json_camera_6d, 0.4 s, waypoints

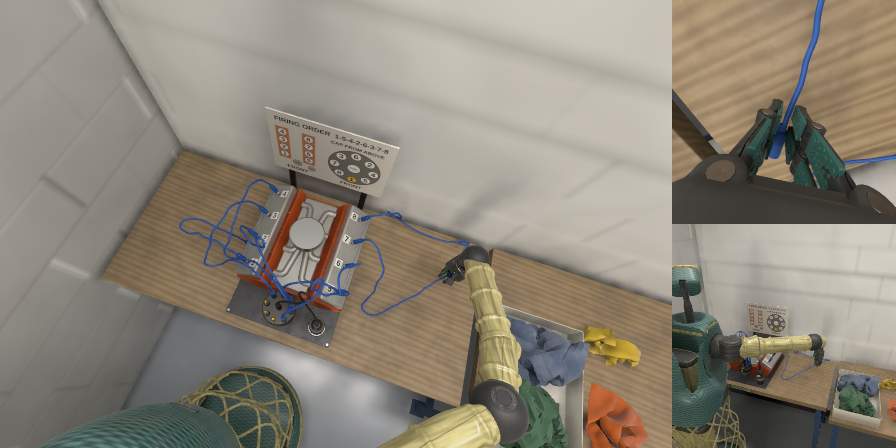R 432 200 1282, -8 38 92, -50 -81 29, 15. Base. Camera 1303, 6 -40 -91
{"arm": {"position": [0.432, 0.200, 1.282], "rotation": [-0.860, 0.440, -0.256, -0.503, -0.812, 0.294], "gripper": 0.015}, "base": [0.000, 0.000, 0.000]}

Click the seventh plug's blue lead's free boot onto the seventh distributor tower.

{"arm": {"position": [0.306, 0.136, 1.200], "rotation": [-0.900, 0.323, -0.291, -0.391, -0.894, 0.218], "gripper": 0.000}, "base": [0.000, 0.000, 0.000]}
